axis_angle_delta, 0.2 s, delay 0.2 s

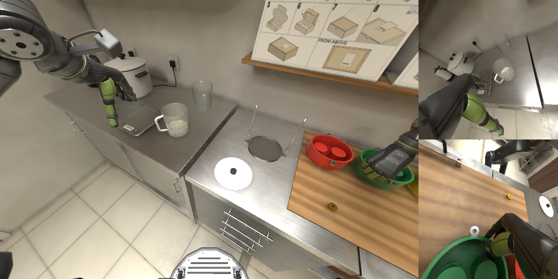R 381 -619 50, 14 -23 -96, -52 81 -27, 0, tips 15 38 124, 17 54 126, 7 44 73, -10 40 65, -22 39 59. L 433 228 317, 0 0 -100, -100 0 0, 96, tips 15 12 123, 21 -106 124, 4 -106 125, -13 -107 122, -28 -104 102. Base. Head 0 46. Camera 103 -2 540, 70 0 -72, 0 -100 0

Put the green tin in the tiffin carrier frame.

right position: -0.5 0.4 2.0; rotation: -0.44 -0.39 -0.81 0.6; gripper: 0.0; thumb: 0.6 4.1 -2.5; index: 0.9 -4.2 -2.8; middle: 0.0 0.0 -0.4; ring: 0.0 0.0 -0.5; little: 0.1 0.0 -0.4
left position: 0.0 0.0 0.0
base: 0.0 0.0 0.0
